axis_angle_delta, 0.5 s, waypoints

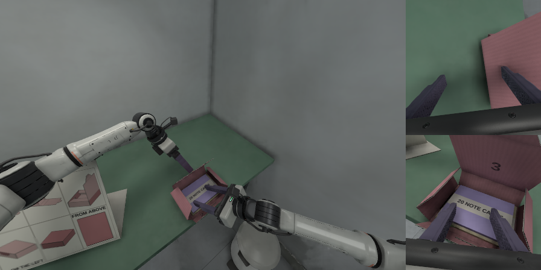R 421 1 33, 47 69 -55, 83 -56 0, 70. L 547 93 85, 3 -42 -91, -76 -60 25, 114. Base. Head 0 40. Camera 154 0 583, 77 0 -64, 0 -100 0

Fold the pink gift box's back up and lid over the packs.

right position: -0.1 -0.3 -0.9; rotation: -0.76 0.63 -0.15 1.6
left position: -5.8 -4.0 -0.7; rotation: -0.59 0.80 0.00 13.5; gripper: 11.5
base: 0.0 0.0 0.0
head: -0.1 -0.6
